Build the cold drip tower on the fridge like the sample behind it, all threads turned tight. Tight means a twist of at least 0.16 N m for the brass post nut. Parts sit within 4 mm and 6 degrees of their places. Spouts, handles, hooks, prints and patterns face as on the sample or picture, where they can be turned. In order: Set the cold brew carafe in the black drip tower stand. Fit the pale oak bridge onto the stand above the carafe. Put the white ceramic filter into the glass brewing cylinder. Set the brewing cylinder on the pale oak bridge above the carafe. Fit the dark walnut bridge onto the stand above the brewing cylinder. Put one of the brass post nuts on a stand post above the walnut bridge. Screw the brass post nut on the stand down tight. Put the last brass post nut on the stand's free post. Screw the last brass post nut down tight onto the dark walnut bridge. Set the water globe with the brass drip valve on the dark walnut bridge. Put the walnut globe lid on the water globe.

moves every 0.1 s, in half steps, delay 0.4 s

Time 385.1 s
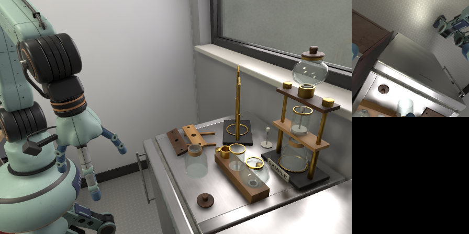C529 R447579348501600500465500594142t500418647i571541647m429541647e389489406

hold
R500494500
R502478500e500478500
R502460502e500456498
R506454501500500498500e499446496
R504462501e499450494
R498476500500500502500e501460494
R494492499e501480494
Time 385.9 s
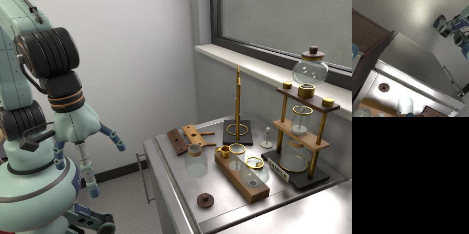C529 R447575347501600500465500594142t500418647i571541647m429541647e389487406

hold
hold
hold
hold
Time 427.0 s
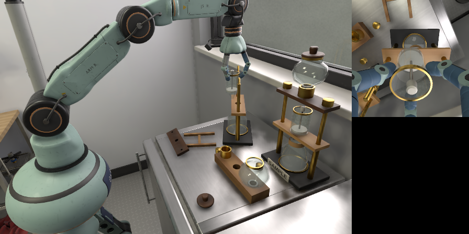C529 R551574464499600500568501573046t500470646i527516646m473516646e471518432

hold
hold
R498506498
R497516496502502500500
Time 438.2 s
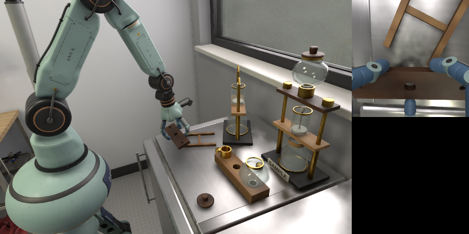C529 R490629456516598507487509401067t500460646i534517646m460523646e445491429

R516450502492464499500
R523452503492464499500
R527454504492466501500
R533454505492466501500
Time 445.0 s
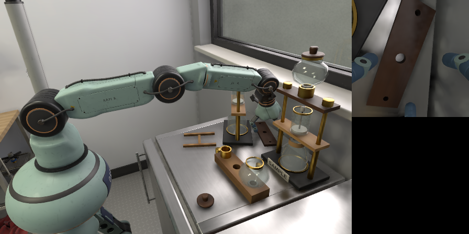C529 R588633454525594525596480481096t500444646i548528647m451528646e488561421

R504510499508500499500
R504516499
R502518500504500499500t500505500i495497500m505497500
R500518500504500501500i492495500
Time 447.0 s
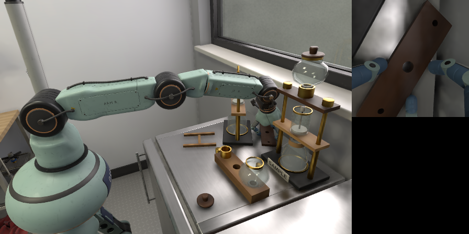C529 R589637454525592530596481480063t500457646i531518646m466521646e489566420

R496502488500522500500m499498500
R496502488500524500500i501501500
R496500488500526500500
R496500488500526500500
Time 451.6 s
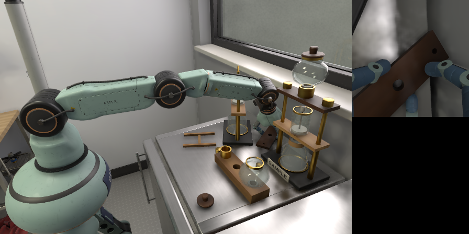C529 R591638455530590532594479472054t500462646i526515644m469521646e489565420

Rt500507499i501501500m506490498
Rt500506499i502501500m505491498
Rt500505499i503502500m504491498
Ri503502501m504492499
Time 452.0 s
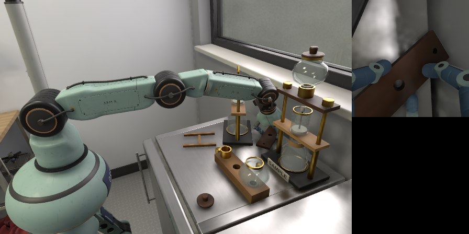C529 R591638455530590532594479471052t500463646i523513644m469521646e489565420

Rt500506499i501500500m506490498
Rt500505499i499499500m506493498
R502506500498498498500t500502500i499499500m502497500
R502506502497498496500t500499500i500501500m499501500
R502506502497500496500t500497500i503502500m497502500
Rt500495500i505503500m496502500
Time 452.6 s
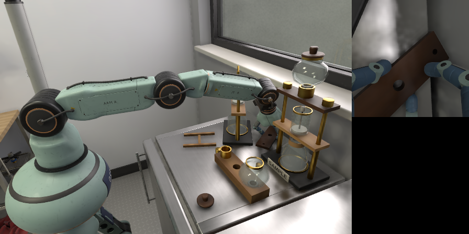C529 R591638455530590532594479471054t500463646i526515645m468521646e489565420

hold
Rt500498501i504502502m503495500
Rt500502501i498499501
Rt500506500i493496499m508493498
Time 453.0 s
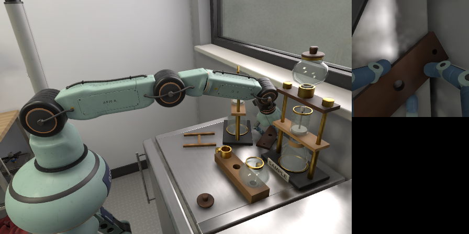C529 R591638455531590531593478472056t500462646i526515645m467522647e489564420

Rt500507499i490494497m509493497
Rt500508499i491495498m510493497
Rm509492498
R502508500m507492498
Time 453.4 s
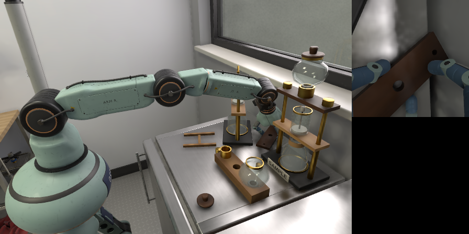C529 R591638455531590531593478472058t500462646i529517646m467521647e489563420

Ri499500500m506491498
Rt500504499i503501501m503492499
Rt500503500i504502502m501493500
Rt500502500i505503502m500494500
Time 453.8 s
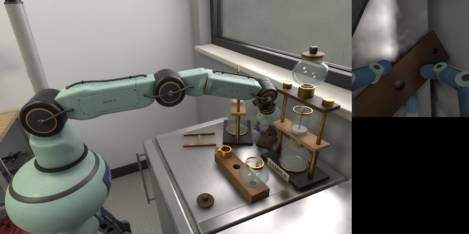C529 R591638455530590531594478472049t500463646i520512644m469522646e489563420

Rt500501500i505503501m501495499
Ri504502501m501496499
hold
Rt500504500i498499500m506494499
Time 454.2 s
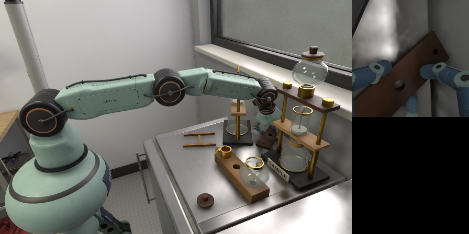C529 R591638455531590531593478472051t500463646i521512644m468521647e489563420

Rt500507499i493496498m510491498
R502502500
R502498502t500508499
R502492502t500506499i500500499m506493498
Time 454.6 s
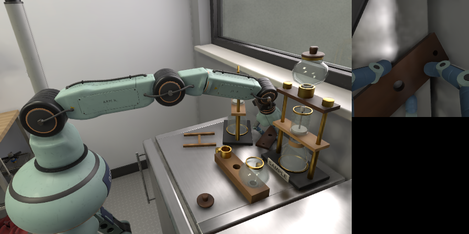C529 R591638455531590531593478472055t500463646i526515646m466521646e489563420

R498488502t500505499i503502501m503494499
R496486501t500504499i505503501m502495499
R496488501t500503500i505503502m501495500
Rt500502500m501496500
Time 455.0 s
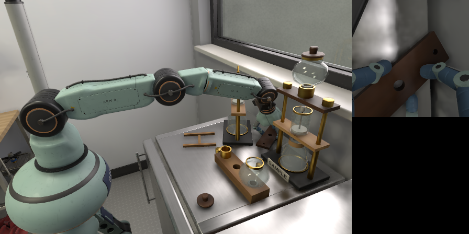C529 R591638455531590531593478472049t500463646i520511644m468521647e489562420

Ri503502501
Rm502497499
R500498500t500502499m502498499
hold
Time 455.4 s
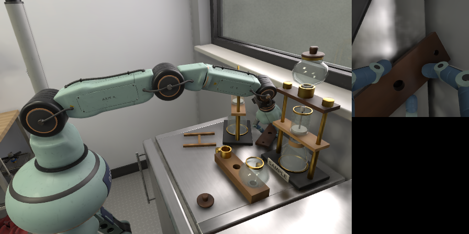C529 R590635456531590531593477472054t500462647i524514645m466521647e488558420

Rt500503499i499500500m504497499
R498494498t500507498i495497498m509495498
R495482497496502503500t500509498i492495497m511493497
R493468495495504507500
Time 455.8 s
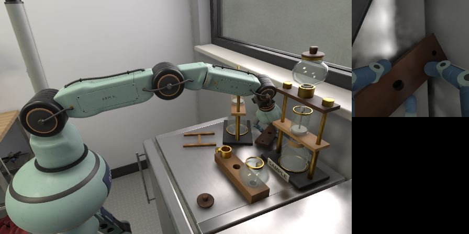C529 R590635456531590531593477472056t500462647i526515646m466521647e488558420

R489460493497506508500t500507499i497498499m507492498
R487454492499506508500t500505499i502501501m504492499
R484448490499508508500t500504500i504502502m502493500
R484450490499506510500t500503500i505503502m501494500
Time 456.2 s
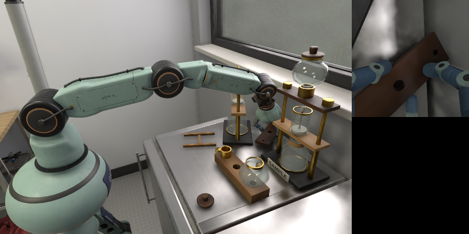C529 R590633455531590530593477472052t500463646i522513645m468522646e488556420

R485452492499504508500t500502500i504503502
R487460492499500506500i503502501m502496499
R491468493501498504500t500502499m502497499
R495480497501498504500i502501500
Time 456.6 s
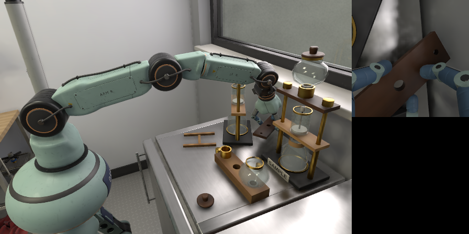C529 R587623453527593527593483468050t500463646i521512644m468522647e487549420

R498492498500498502500t500502499
Rm502498500
R500500500t500504499i498499499m505496499
Rt500508498i493496498m510493498
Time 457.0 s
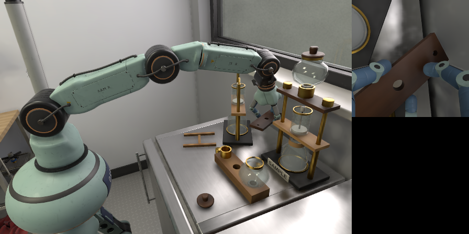C529 R584614452522594527593487467055t500462647i525515646m466521647e486543419

R498494500500498500500t500509498i492495497m511492497
R494482499501494504500i494497498
R487468496501492506500t500506499i500499500m505493498
R483456494501490508500t500504499i504502502m503493499
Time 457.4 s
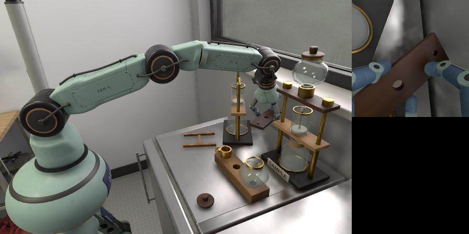C529 R584613452521594527594488468056t500462646i526515646m466521647e486543419

R479446497501488510500t500503499i505503502m501494499
R479444497501490510500i505503502m500494500
R482444499501496508500t500503500m501495500
R484442500501502504500t500502500i503502501m501497500
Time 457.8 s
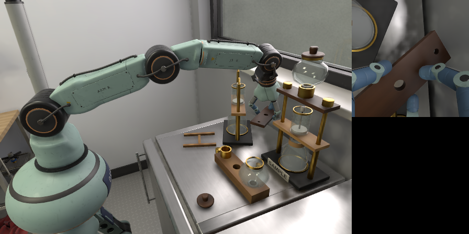C529 R583610451518594528595490471048t500463646i519511643m469522646e486543419

R486442502500506502500m503497499
R486440504500512500500m503498499
R489444506502508498500
R489442508503498495500
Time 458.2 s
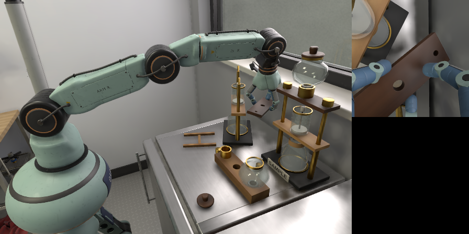C529 R578596451510595530597497477055t500462646i525514646m466521647e485540418

R487444510507488495500
R486450512509480495500
R487456510509478495500t500503499m503497499
R489464510509478495500
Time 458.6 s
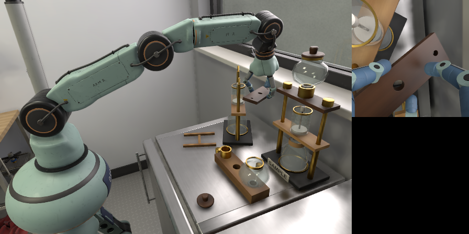C529 R575584451513595530596496472056t500462647i526515646m466521647e482532418

R488466512509474495500i499500499
R484464516507470493500t500504499i498499499m504496499
R479464521505470491500t500506499i496498499m506494499
R472466528500470488500t500507498i495497498m508493498
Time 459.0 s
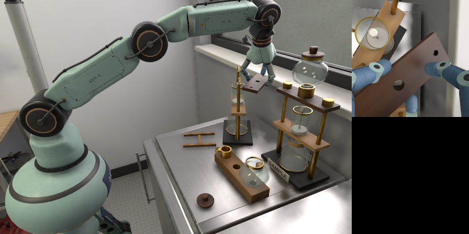C529 R573573454512592537598493484056t500462647i526515646m467521647e480525417

R470472532494474485500
R470482531490480485500t500505499i499499500m506494499
R470490529488484486500t500504499i502501501m504494499
R470494531488490490500t500503500i503502502m502495500
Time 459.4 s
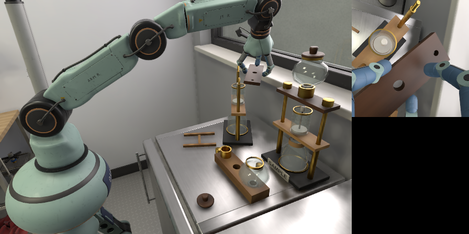C529 R569565458509589544599488504054t500463646i524514645m467521647e479523416

R472498528493496495500t500502500i504502501
R477504521500502502500m501496500
R484506512505506505500
R493504507507506505500t500502499i502501500m502497499
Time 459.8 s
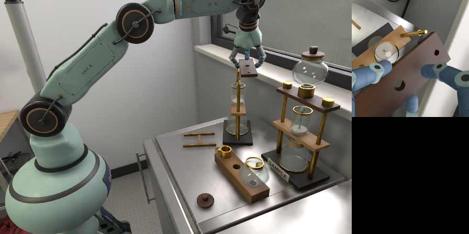C529 R562561464512591540595477521051t500463646i522513645m468522647e470511420

R496502503505504503500t500502500
hold
Rt500504500i498499500m505496499
Rt500507498i495497499m508494498
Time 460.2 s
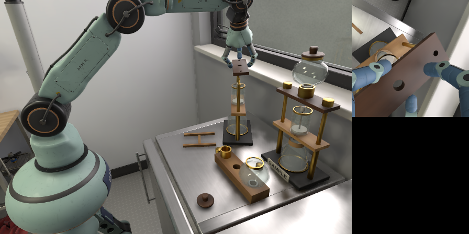C529 R557562469513591539595477521055t500463647i525515646m466521647e466506421

Rt500506498m507495498
R500502500t500504499i499499500m504496499
R500508500500498502500t500502499i502501500m502496499
R500512498i503502501
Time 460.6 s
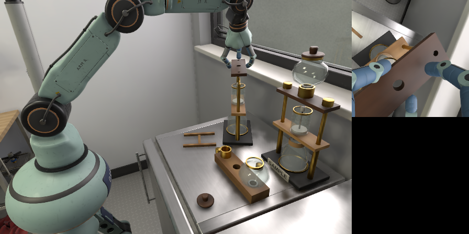C529 R557562469512590541596478519056t500462647i526515646m466521647e465505421

R502512498t500502500i503502501m501496500
R500510498
R500510500t500505499i499499499m504495499
R500506500i498499499
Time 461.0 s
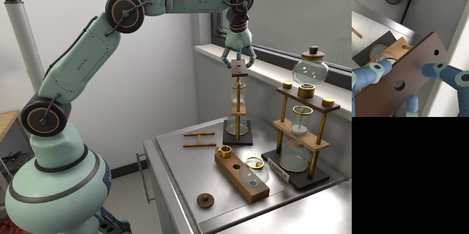C529 R557563469512591541596479520052t500463646i523513645m468522647e466506421

Rt500503499i499500500m504496499
Ri501501501m503497500
Rt500502500
Rm502497500
